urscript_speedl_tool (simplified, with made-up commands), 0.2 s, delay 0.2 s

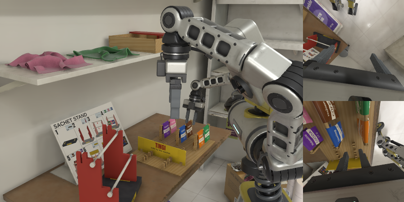R 227 605 1495, -16 97 -18, 87 5 -50, 32. L 60 231 682, 0 100 0, -4 0 -100, 110. Base. Camera 774, 0 31 95, 100 -1 0

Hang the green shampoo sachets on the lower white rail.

right: speedl(in_tool([0.222, 0.103, 0.000, -0.06, 0.04, 0.13]), a=5)
right: rq_move(182)
left: speedl(in_tool([0.000, 0.000, 0.000, 0.00, 0.00, 0.00]), a=5)
left: rq_move(0)
set_base([0.000, 0.000, 0.00])
